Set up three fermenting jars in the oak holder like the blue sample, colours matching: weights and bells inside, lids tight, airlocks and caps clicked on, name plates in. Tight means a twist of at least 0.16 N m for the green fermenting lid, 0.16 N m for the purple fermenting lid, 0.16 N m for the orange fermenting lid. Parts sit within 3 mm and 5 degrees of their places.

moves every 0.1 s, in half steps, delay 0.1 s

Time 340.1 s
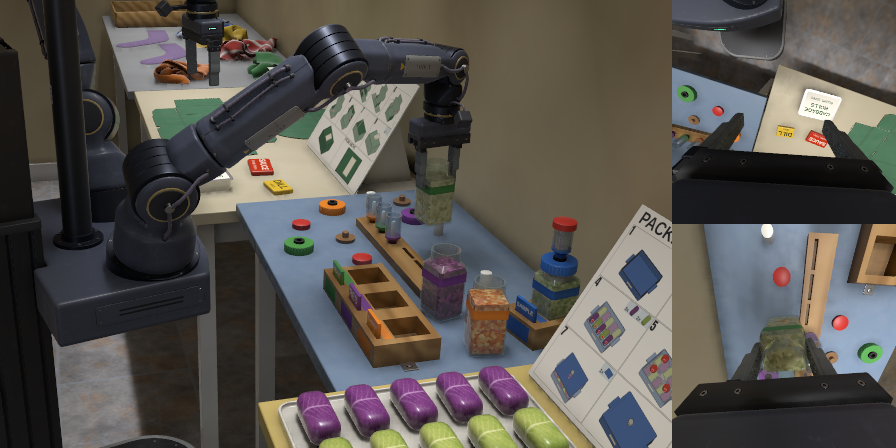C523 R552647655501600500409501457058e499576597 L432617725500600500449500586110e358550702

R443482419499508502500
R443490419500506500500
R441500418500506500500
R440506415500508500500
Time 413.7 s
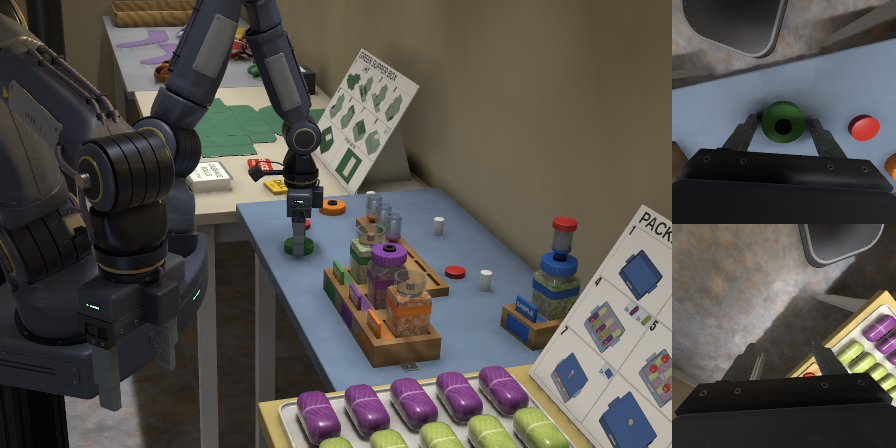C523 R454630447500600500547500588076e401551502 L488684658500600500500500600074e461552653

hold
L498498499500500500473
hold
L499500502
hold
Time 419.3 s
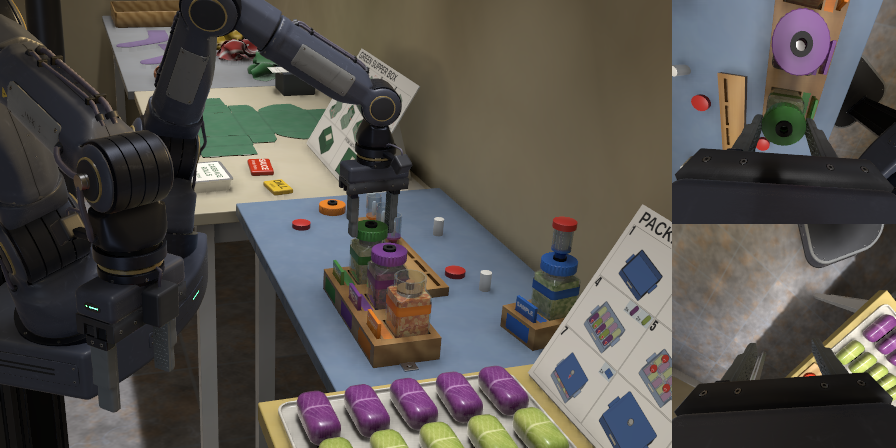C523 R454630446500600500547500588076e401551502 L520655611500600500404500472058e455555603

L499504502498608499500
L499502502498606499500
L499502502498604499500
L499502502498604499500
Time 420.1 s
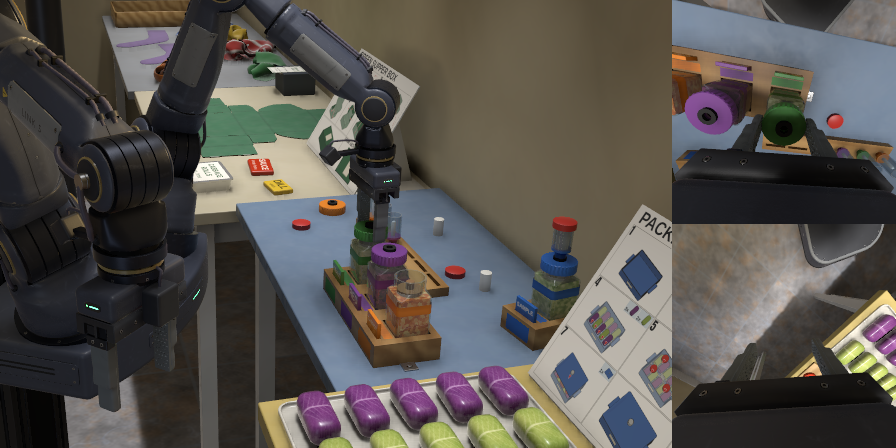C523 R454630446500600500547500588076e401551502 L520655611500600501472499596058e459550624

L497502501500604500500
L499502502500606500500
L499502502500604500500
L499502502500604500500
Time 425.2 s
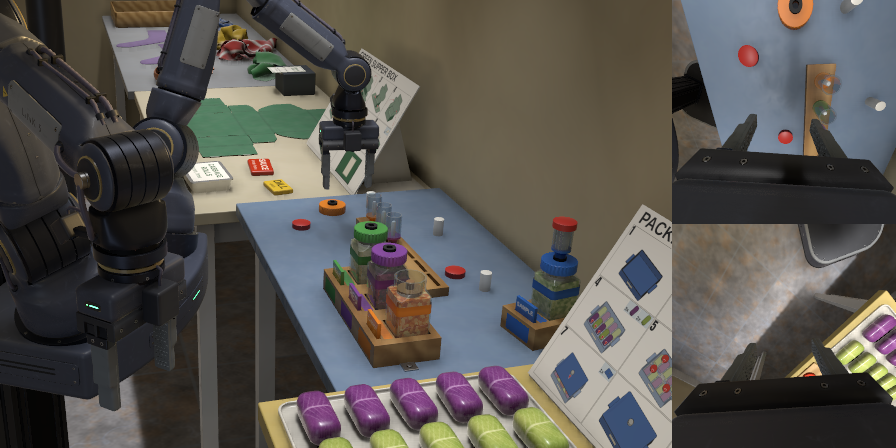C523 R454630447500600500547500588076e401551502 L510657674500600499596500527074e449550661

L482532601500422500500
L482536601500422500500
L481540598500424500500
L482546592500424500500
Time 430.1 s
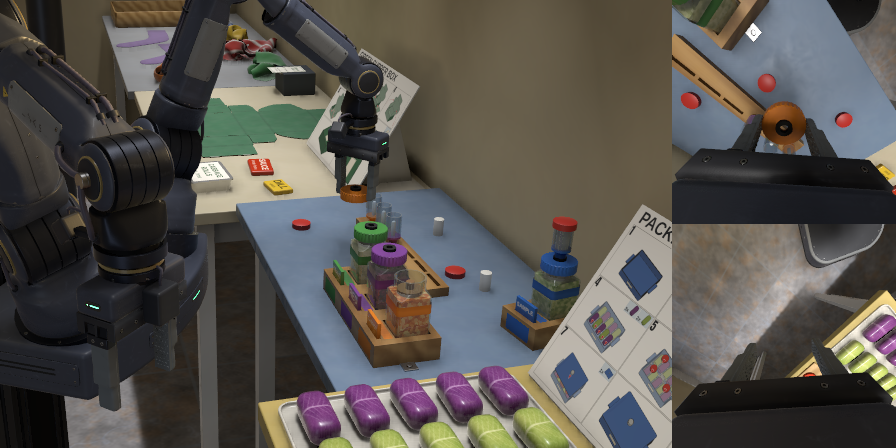C523 R454630447500600500547500588076e401551502 L515655655500600501412500548058e457549636

L520470400500438500500e494506416
L521472398500438500500e495512410
L522474397498438499500
L519476397498438499500
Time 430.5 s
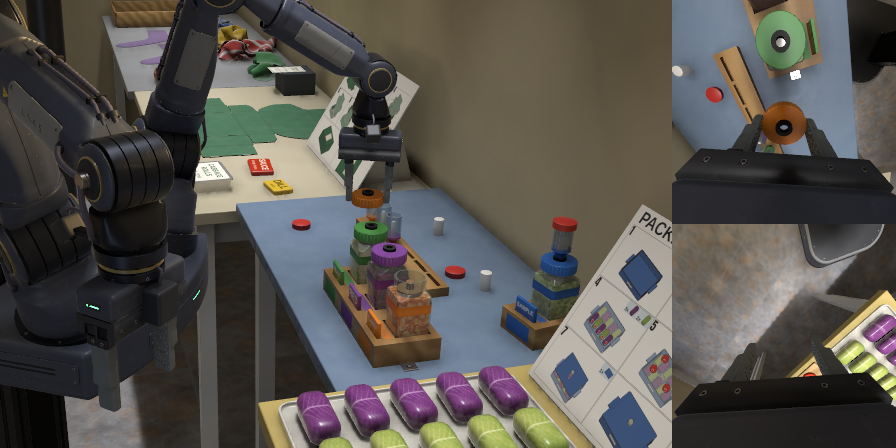C523 R454630446500600500547500588076e401551502 L520649633500600501400500503058e455550619

L519478397498438499500
L520478396498438499500
L520482396497438501500
L520484396499438502500
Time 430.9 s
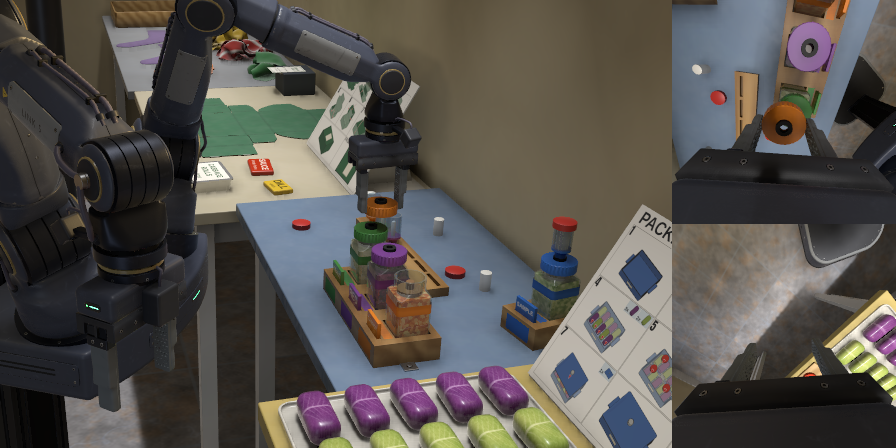C523 R454630446500600500547500588076e401551502 L525644610500600500409500458058e453555601

L521488398500438500500
L522490397498438499500
L521496398498438499500
L521502398498438499500
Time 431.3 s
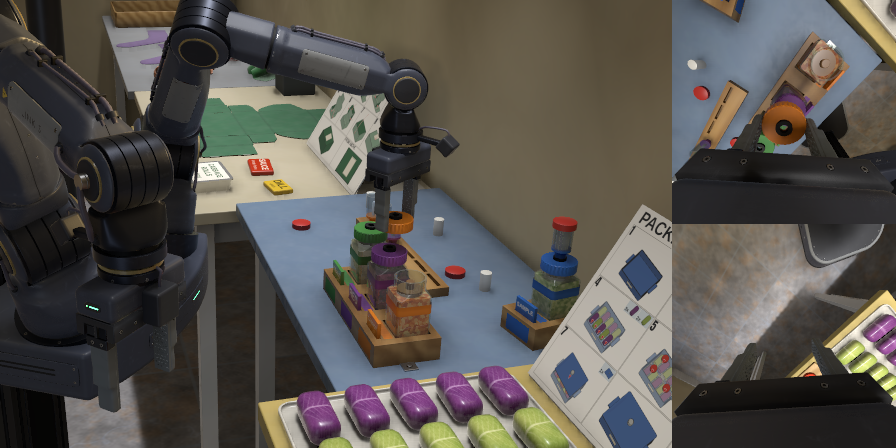C523 R454630446500600500547500588076e401551502 L529642586500600500438500422058e453564586

L520516405498442499500
L516530416498446499500e517562450
L510536446500456500500e510570446
L505532478500470500500e502578445
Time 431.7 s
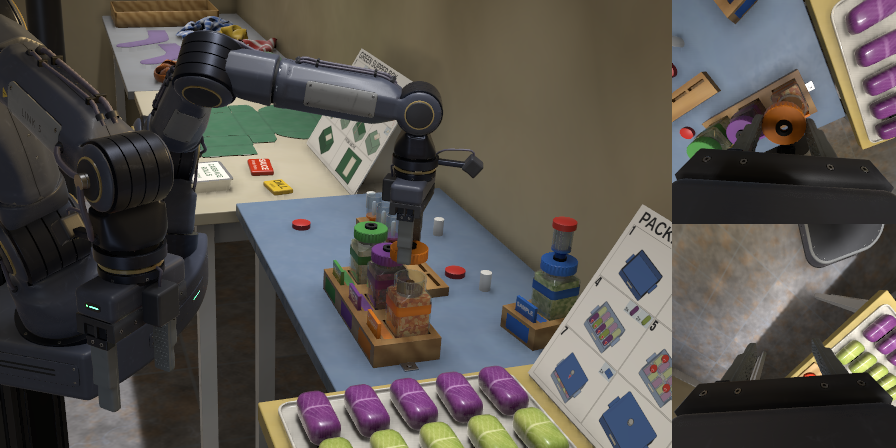C523 R454630446500600500547500588076e401551502 L533646566500600500475500403058e456576575

L503520495498486499500e500556462
L500506500
hold
hold
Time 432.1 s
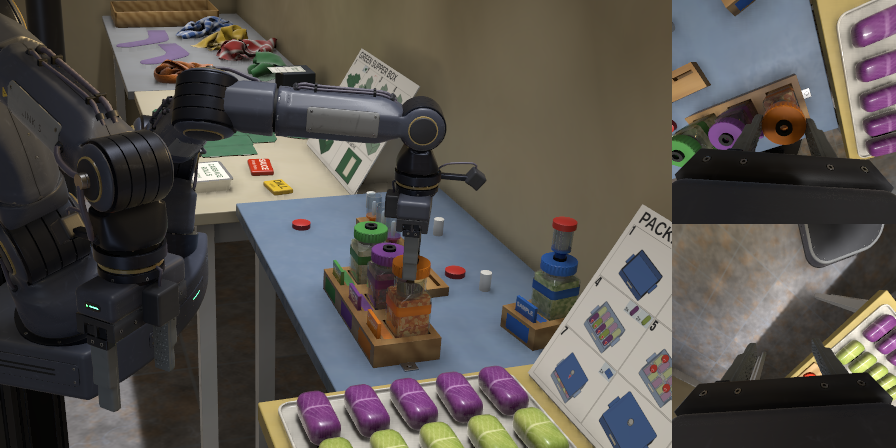C523 R454630446500600500547500588076e401551502 L534650565500600500484500401058e456587567

hold
hold
L498498504
L499498506
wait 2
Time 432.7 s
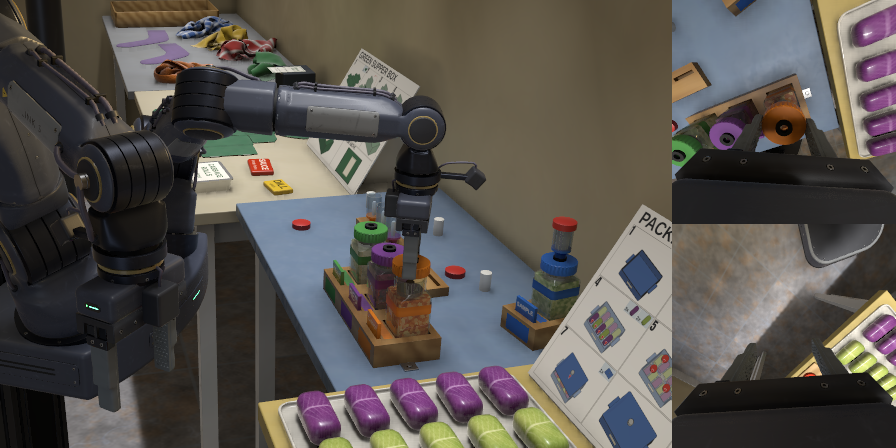C523 R454630446500600500547500588076e401551502 L534650565500600500484500401058e456587567

hold
L497506501
L497512501500502500500
L499514502
L498512504
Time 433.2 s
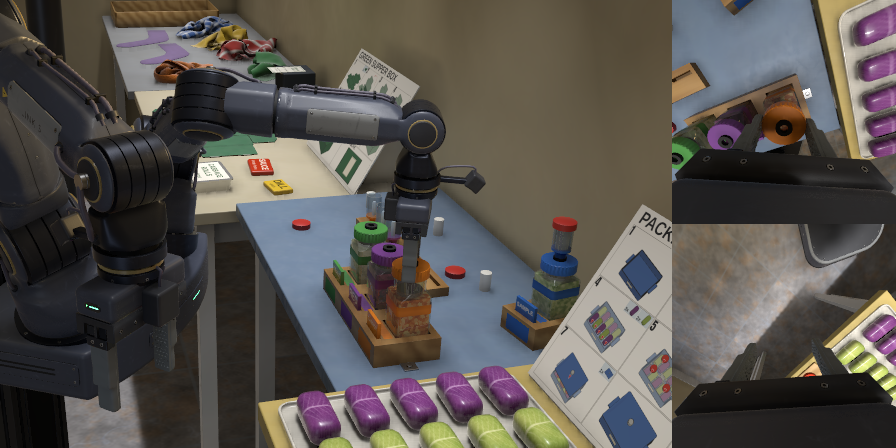C523 R454630446500600500547500588076e401551502 L534652565500600500483500401058e456587567

L498506504
hold
hold
L499506502
L499514502500502500500
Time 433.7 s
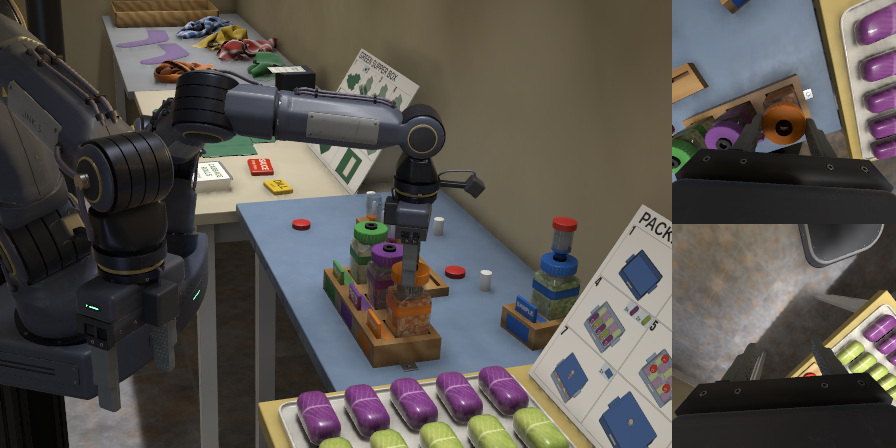C523 R454630446500600500547500588076e401551502 L534653565500600500483500401058e456588567

L499510502500516500500
L498502504500538500500
L498502504500568500500e503492506
L498502504500592500500
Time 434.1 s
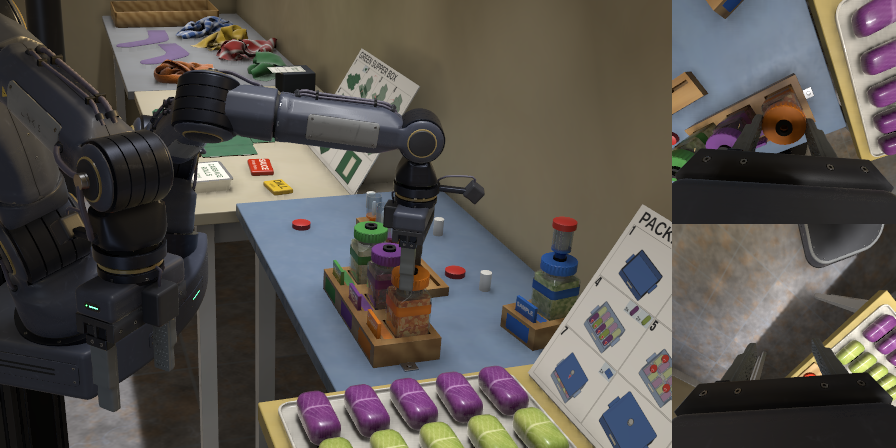C523 R454630446500600500547500588076e401551502 L534655565500600500470500404058e456588567

L498502504500602500500
L499502502500604500500e505480516
L499502502500604500500
L499502502500606500500
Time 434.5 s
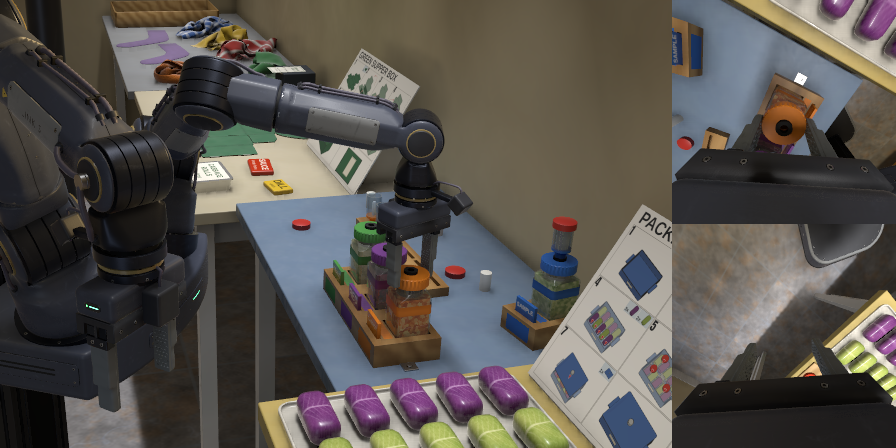C523 R454630446500600500547500588076e401551502 L534655565500600500415500447058e457583570

L499502502500606500500e507480517
L499502502500604500500
L499502502500602500500
L499502502500604500500e510482521
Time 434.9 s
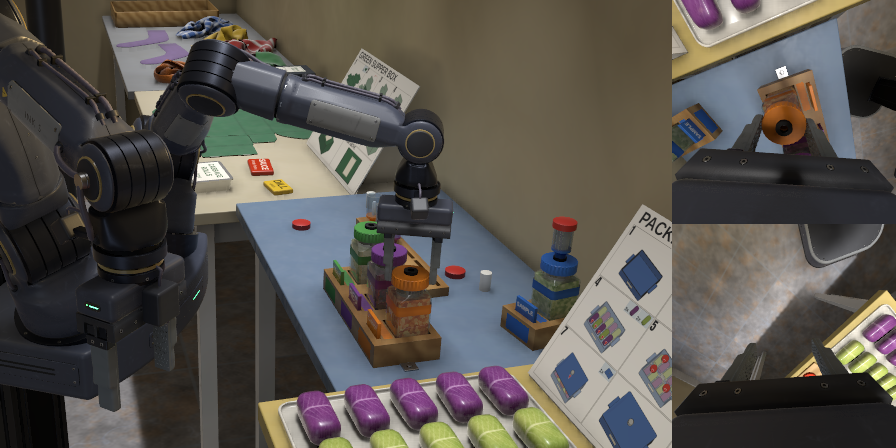C523 R454630446500600500547500588076e401551502 L534655565500600500403500522058e458578574

L499502502500604500500
L499502502500604500500
L499502502500606500500e512484524
L499502502500606500500
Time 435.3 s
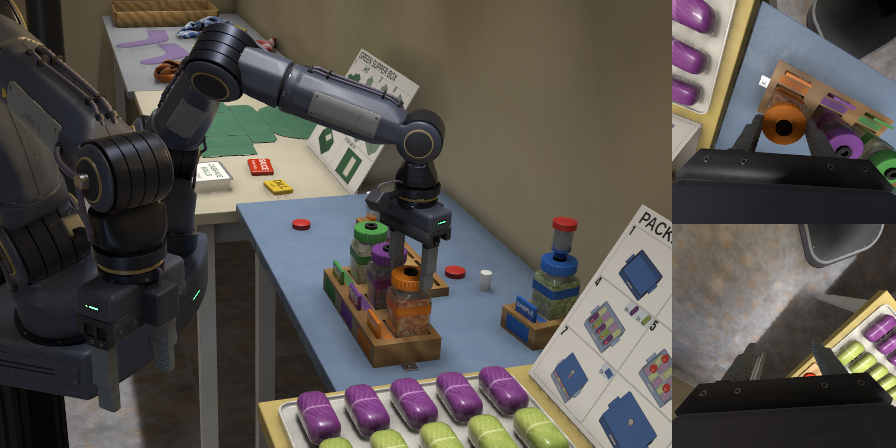C523 R454630446500600500547500588076e401551502 L534655565500600500446500584058e461574580

L497502501500604500500
L497502501500604500500e512486524
L497502501500602500500
L497502501500604500500
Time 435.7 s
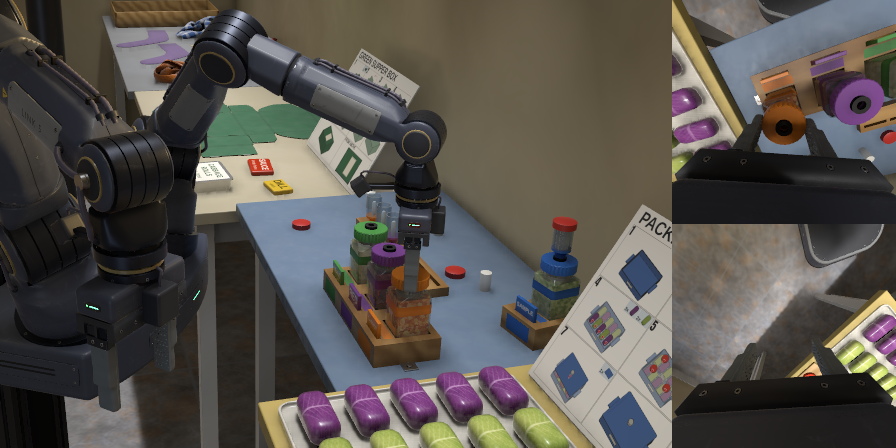C523 R454630446500600500547500588076e401551502 L534655565500600500521500598058e463570585

L497502501500604500500
L497502501500604500500e515490523
L497502501500602500500
L497502501500604500500
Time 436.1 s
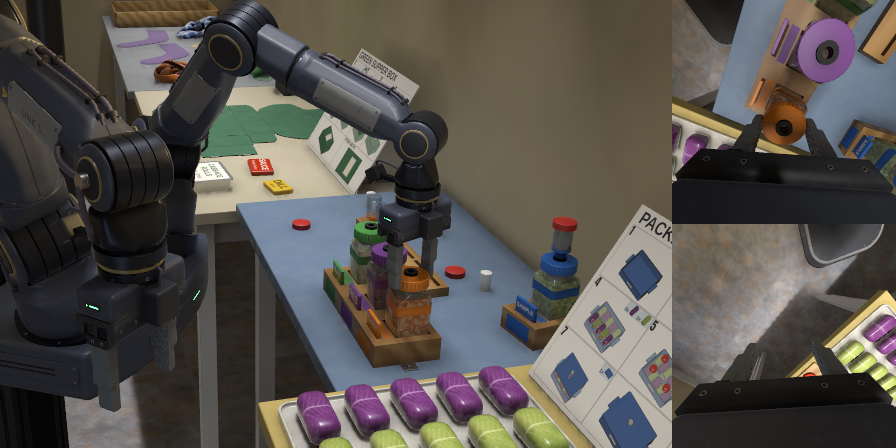C523 R454630446500600500547500588076e401551502 L534656565500600500584500555058e466567591

L496502503500604500500
L496502503500602500500e515496523
L498502504500604500500
L498502504500606500500
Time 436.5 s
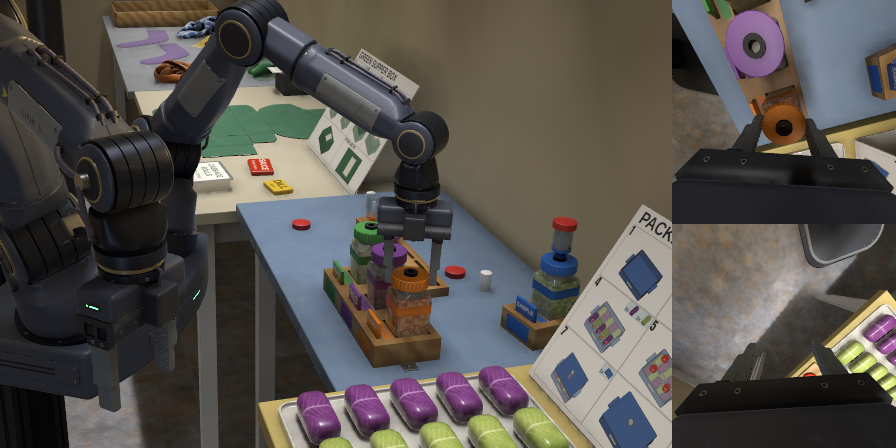C523 R454630446500600500547500588076e401551502 L534656565500600500598500481058e470566597

L498502504500606500500
L498502504500602500500e515500523
L498502504500602500500
L499502502500600500500
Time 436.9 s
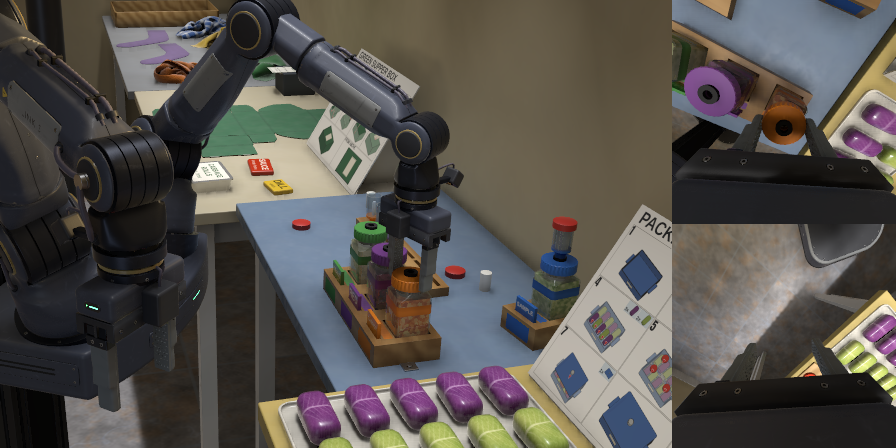C523 R454630446500600500547500588076e401551502 L534656565500600500555500417058e474565604

L499502502500592500500
L499502502498574499500
L499502502498542499500
hold
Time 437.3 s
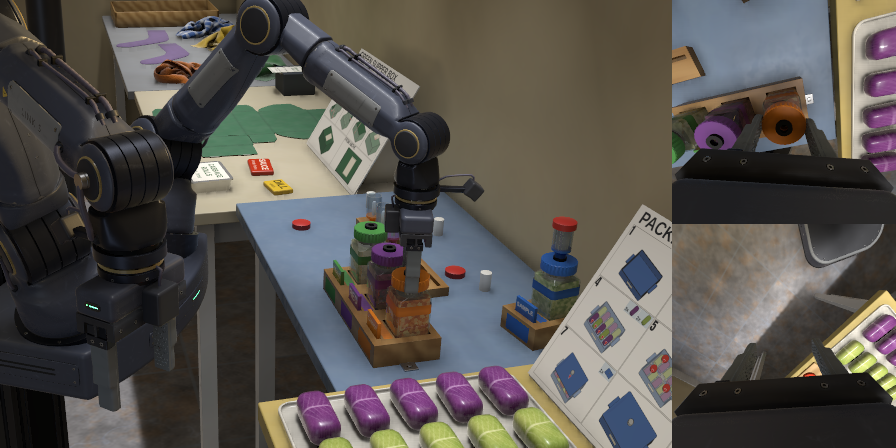C523 R454630447500600500547500588076e401551502 L534656565500600500493500400058e477565609

L500502500500504500500
hold
hold
L499498502500500500500
hold
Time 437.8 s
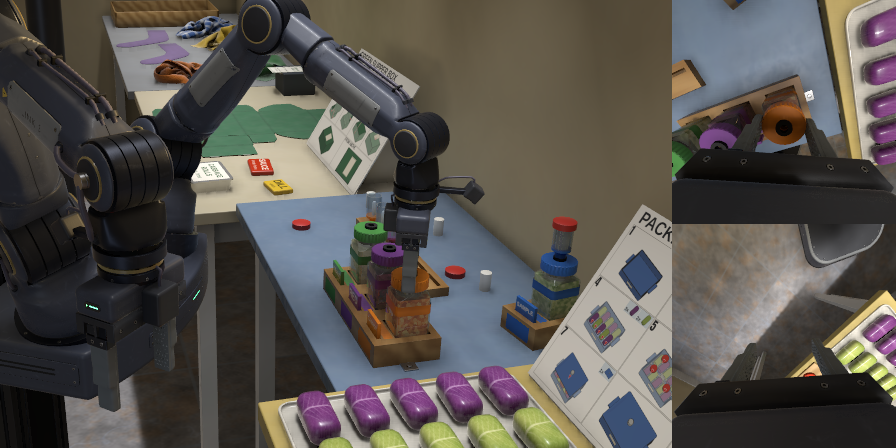C523 R454630446500600500547500588076e401551502 L534656565500600500486500401058e477565609

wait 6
L499498502500500500516
hold
hold
hold
hold
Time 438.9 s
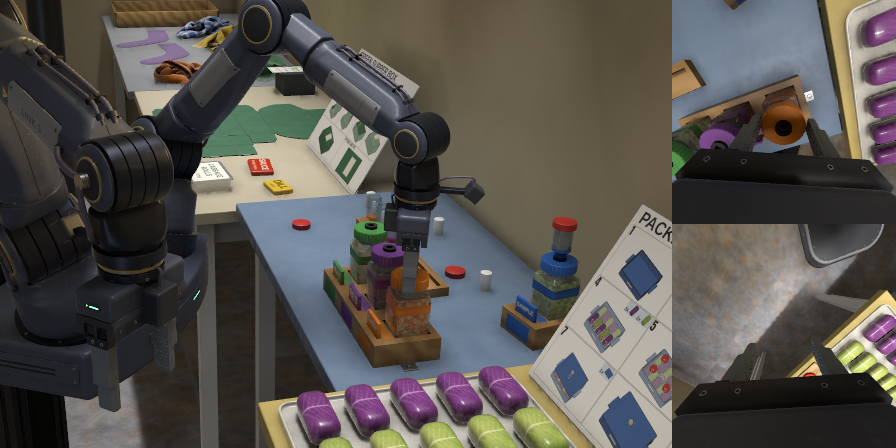C523 R454630446500600500547500588076e401551502 L534656565500600501486501401070e477565609

hold
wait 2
L498476504498500499500
L498454508498496499472
L497450532498484499500
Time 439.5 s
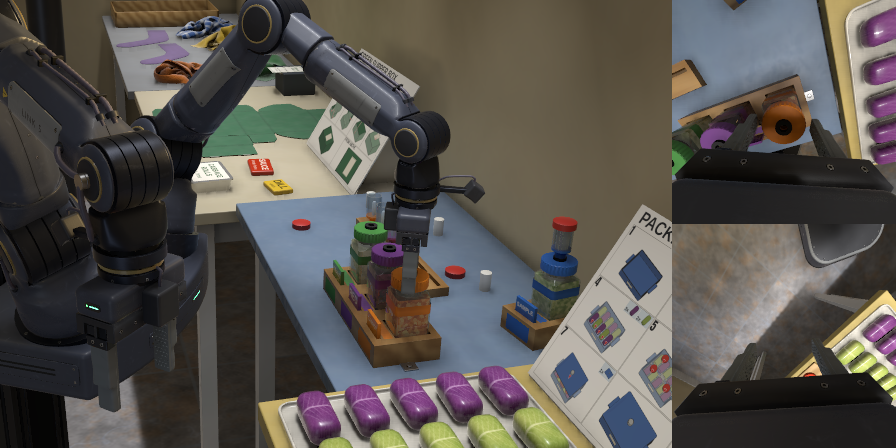C523 R454630446500600500547500588076e401551502 L534654565500600500486500401074e477565610

L494458560500470500500
L493468580500462500500
L493480588500460500500
L492490590500462500500
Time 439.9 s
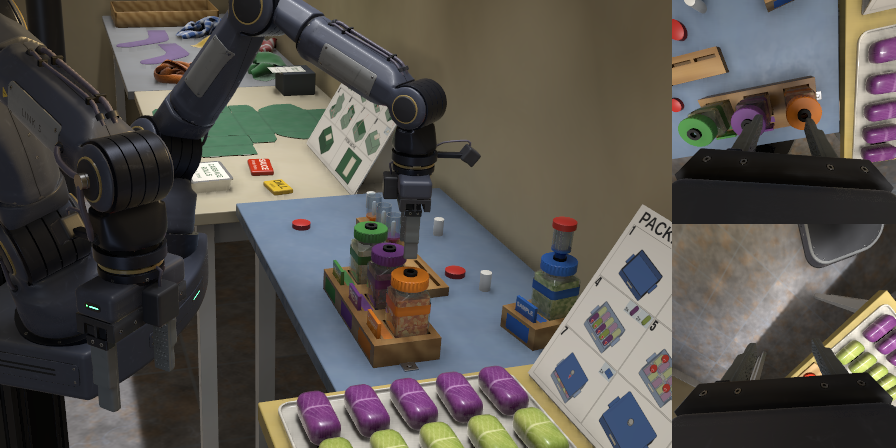C523 R454630446500600500547500588076e401551502 L533645576500600500505500400051e472559618

L493494588502462501500e477480535
L493496588502462501500e479484532
L493498588500462500500e480486535
L492502590500462500500
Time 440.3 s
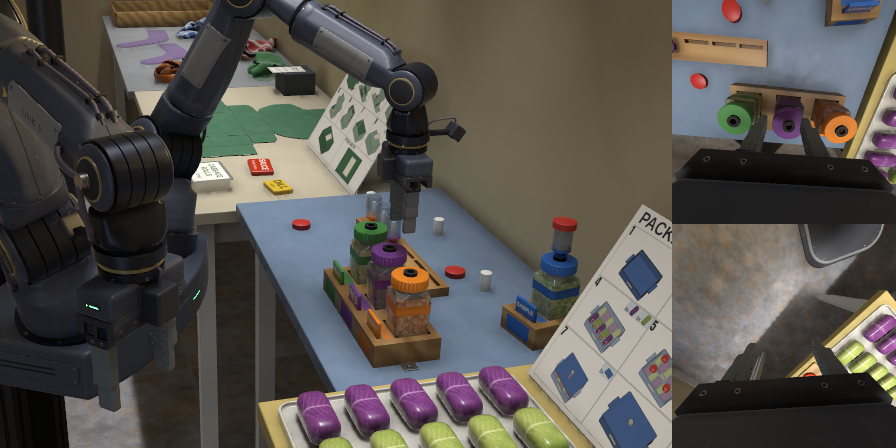C523 R454630446500600500547500588076e401551502 L532643595500600500534500406046e467554627

L493502588500462500500
L493504588500462500500
L492504590500462500500
L493506588500464500500
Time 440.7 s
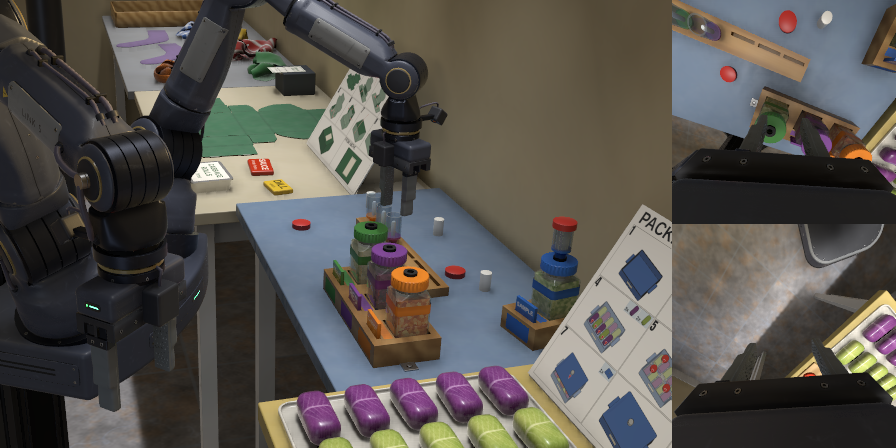C523 R454630446500600500547500588076e401551502 L531644614500600500560500420046e463551635

L492506586500464500500
L491508588500462500500
L493510588502462501500e494498515
L493510588502462501500e499500511
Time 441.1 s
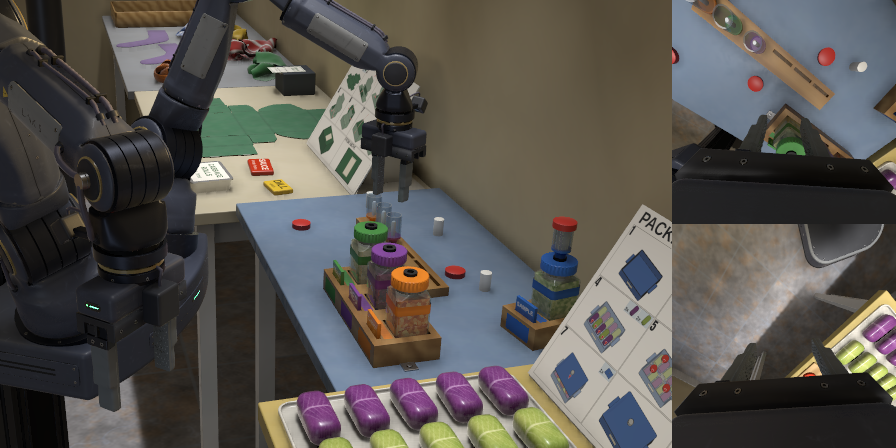C523 R454630447500600500547500588076e401551502 L529646633500600499580499440046e460550642

L493512588500462500500
L493512588500462500500
L493514584500462500500
L492516586500462500500
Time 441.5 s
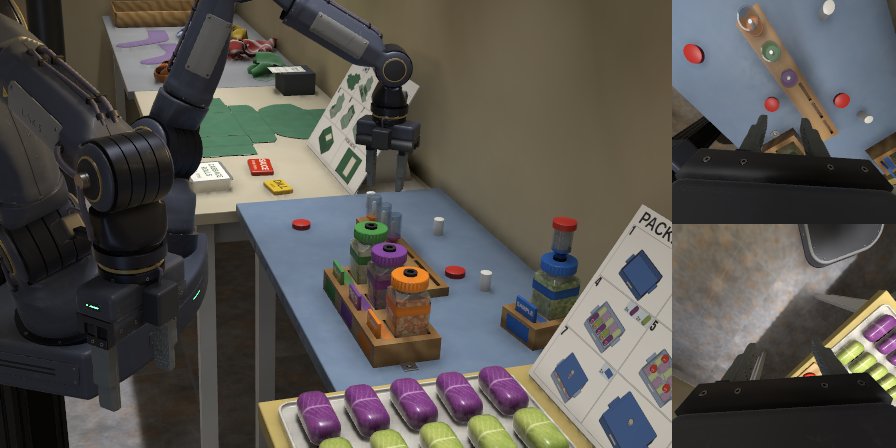C523 R454630447500600500547500588076e401551502 L528649652500600500594500465046e460551646

L493518584500462500500
L493520584500462500500
L493524584501462498500
L494530582503464499500e532518508
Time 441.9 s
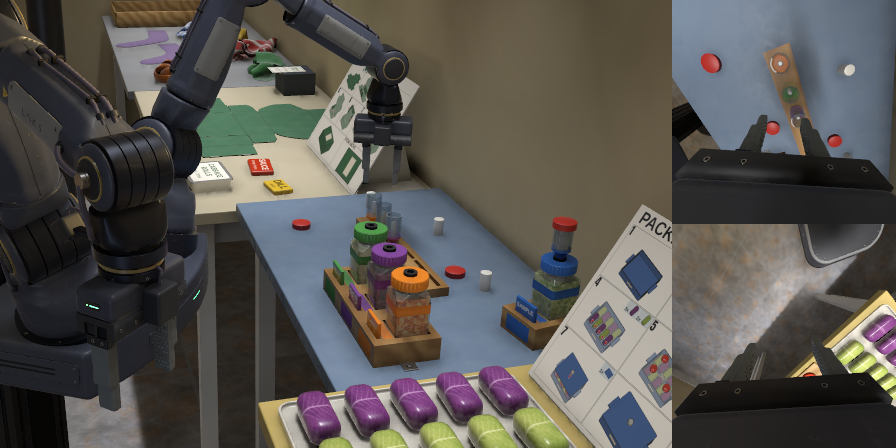C523 R454630447500600500547500588076e401551502 L527653670500600499600500493046e464553649

L493534575500464500500e537522506
L494536555500470500500
L496532534500478500500
L498516512500490500500
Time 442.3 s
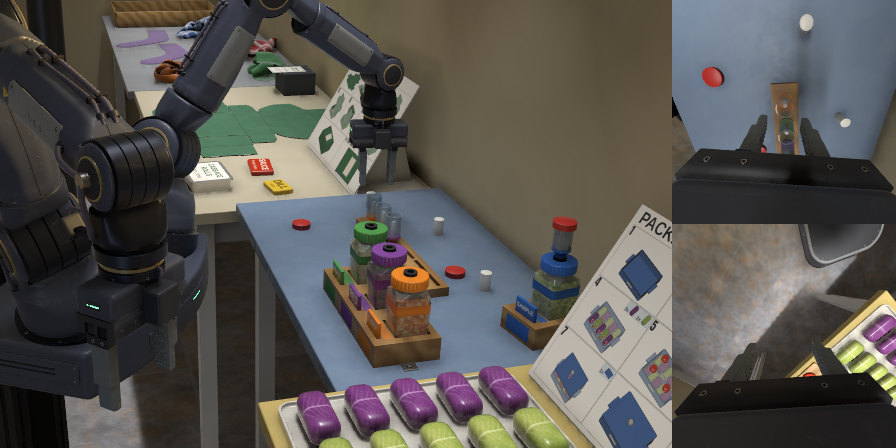C523 R454630447500600500547500588076e401551502 L526660685500600500598500519046e471557651

hold
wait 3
L498500499
L497500496
hold
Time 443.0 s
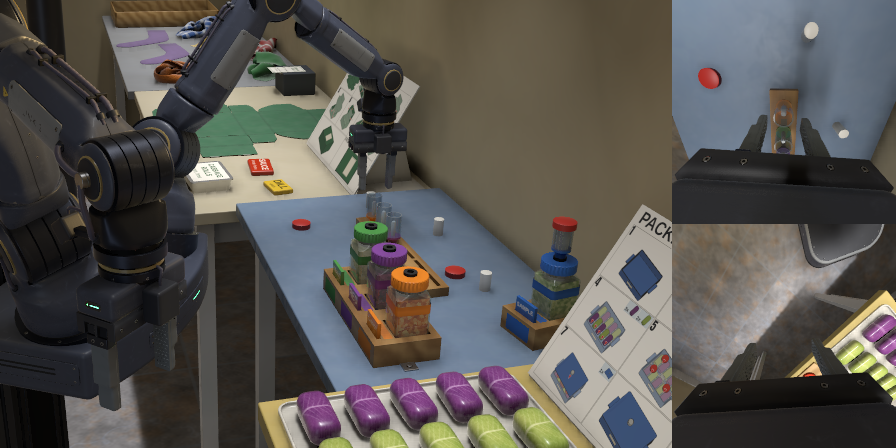C523 R454630447500600500547500588076e401551502 L526662687500600500597500524046e472558652

hold
hold
L499508502
L499520502
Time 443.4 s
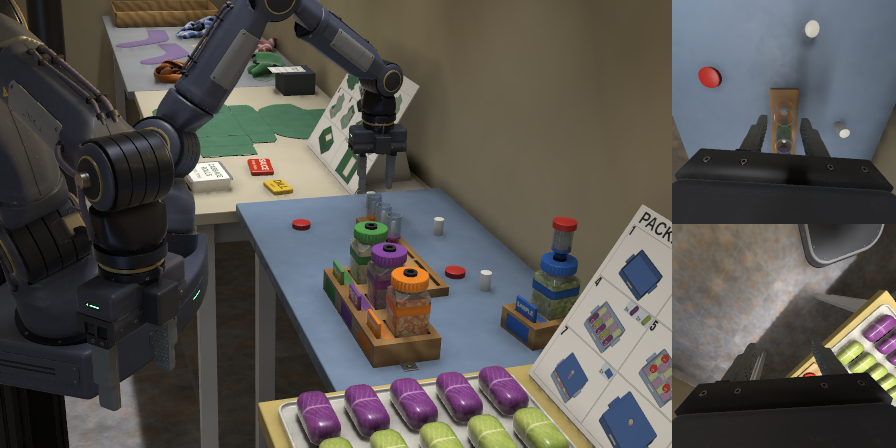C523 R454630447500600500547500588076e401551502 L526663687500600500597500524046e472558652

L497532501
L497536501
L500532500
L498526499
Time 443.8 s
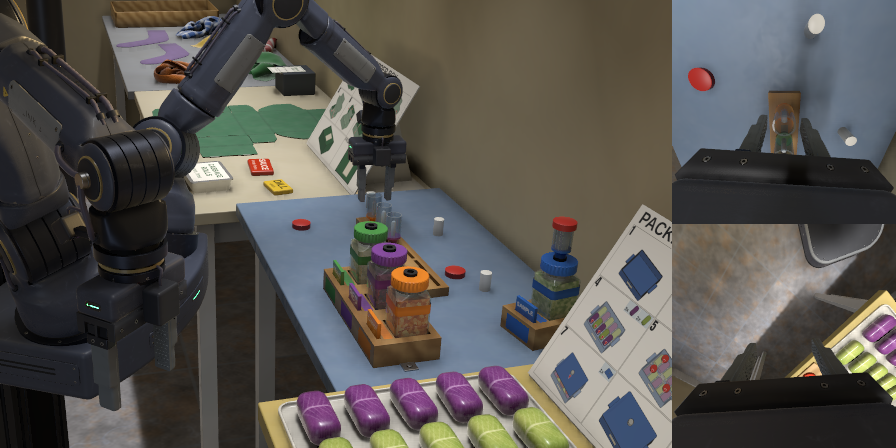C523 R454630447500600500547500588076e401551502 L526670687500600500597500524046e476561652

L497514501
hold
hold
L498498499500500500474
hold
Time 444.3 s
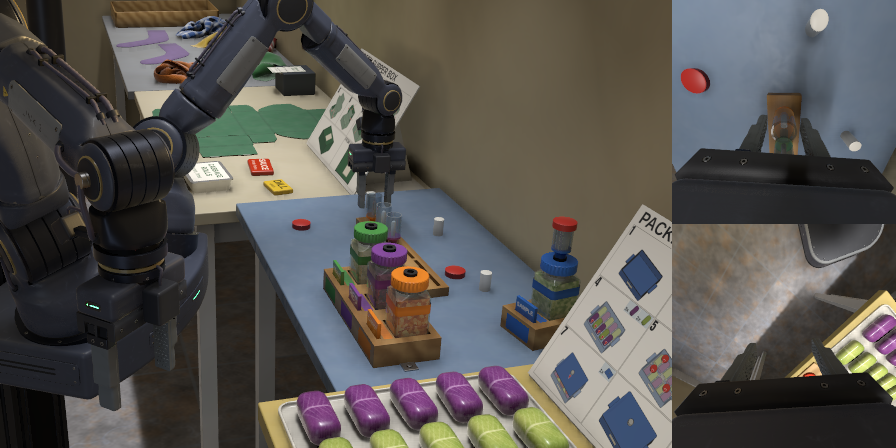C523 R454630447500600500547500588076e401551502 L526672687500600500597500524046e477562653

hold
hold
hold
hold
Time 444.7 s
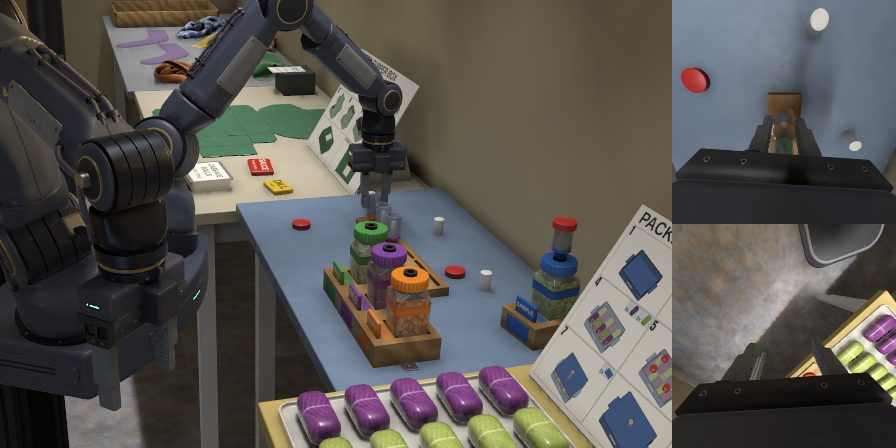C523 R454630447500600500547500588076e401551502 L526672686500600500597500524031e477562653

hold
hold
L497476501
L497452501
L499426497
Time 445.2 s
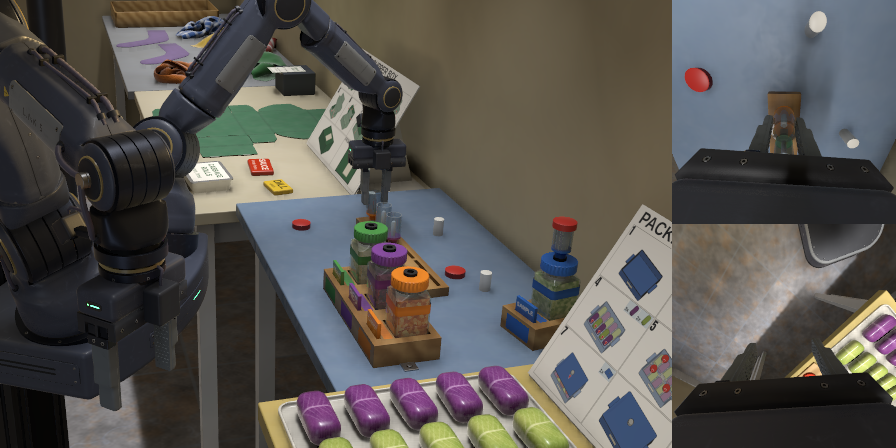C523 R454630447500600500547500588076e401551502 L526669687500600500597500524031e476561652

L501412489
L502416461e455468479
L502430431
L505446412
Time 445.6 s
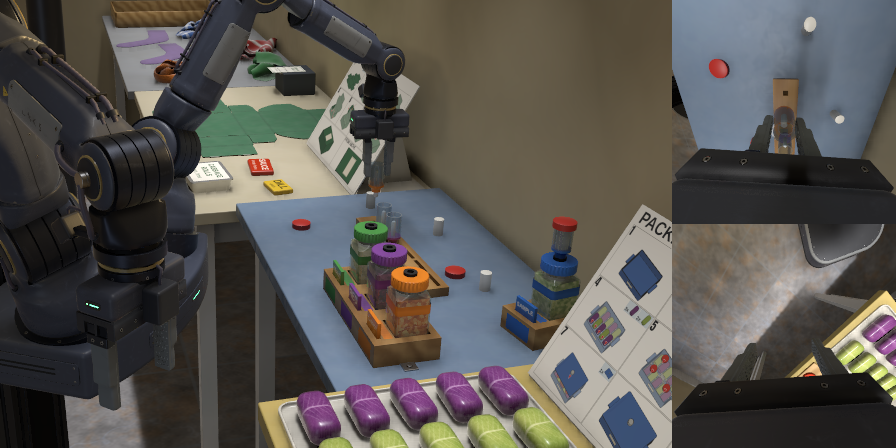C523 R454629447500600500547500588076e401551502 L526652681500600500597500524031e467555650

L505458408
L506462402
L505466403
L505470399e484490469
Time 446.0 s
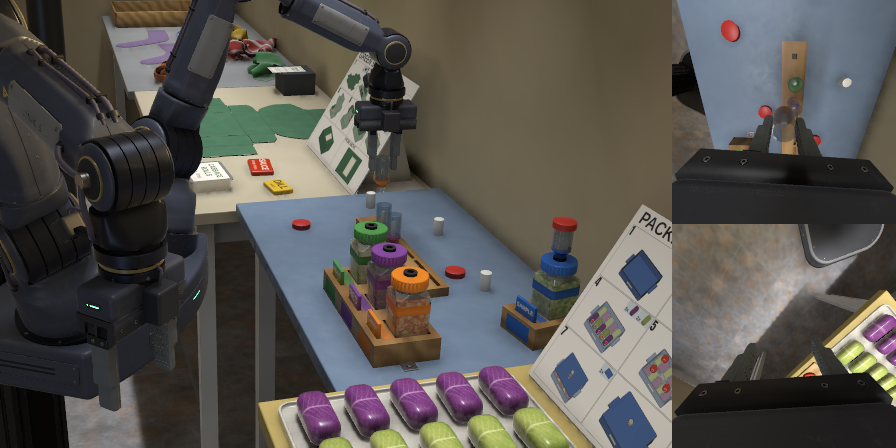C523 R454630447500600500547500588076e401551502 L528643660500600500597500524031e459550646

L506474397e492494464
L506476397e496496464
L506478397
L507480400
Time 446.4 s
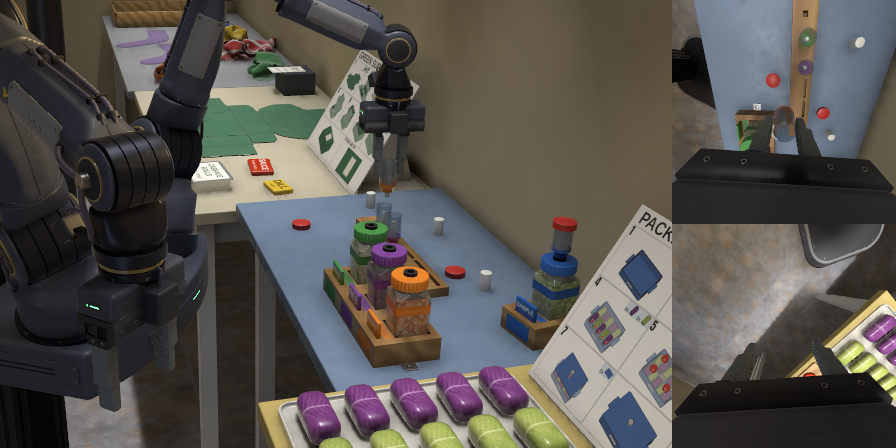C523 R454630447500600500547500588076e401551502 L529637638500600500597500524031e457549639

L507480400
L506482397
L506484397
L507486400e509510444
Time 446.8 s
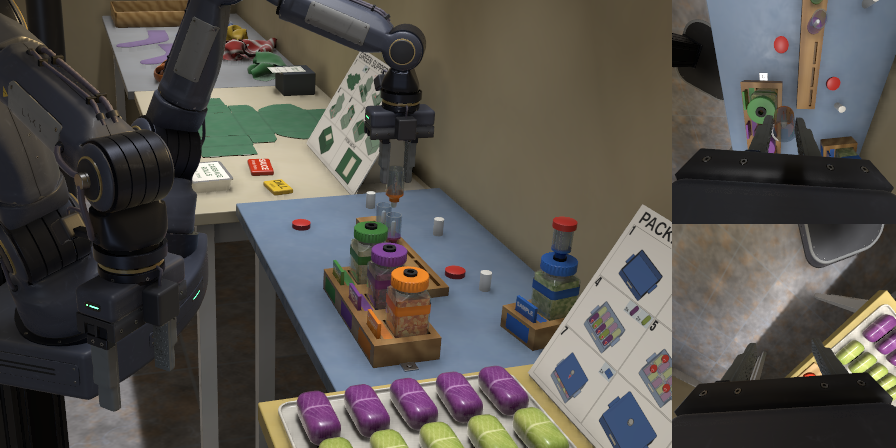C523 R454630447500600500547500588076e401551502 L531633615500600500597500524031e457549630

L505488399
L506490397
L508494398
L509498396
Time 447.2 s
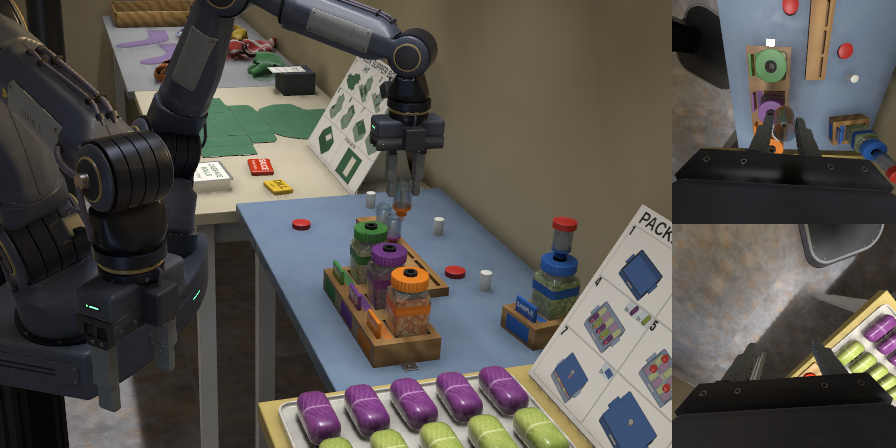C523 R454630446500600500547500588076e401551502 L532631593500600500597500524031e460552618

L506502402
L505508403
L505516417e516532443
L502522445
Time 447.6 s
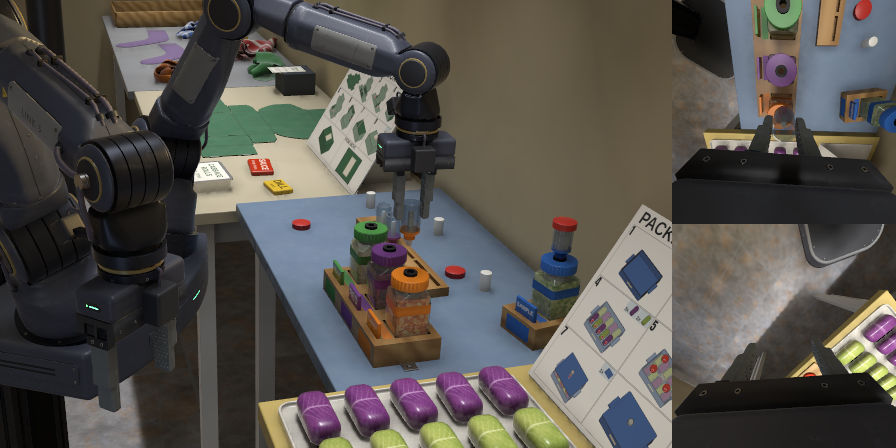C523 R454630446500600500547500588076e401551502 L534632571500600500597500524031e464558606

L501522471
L500514491
hold
hold
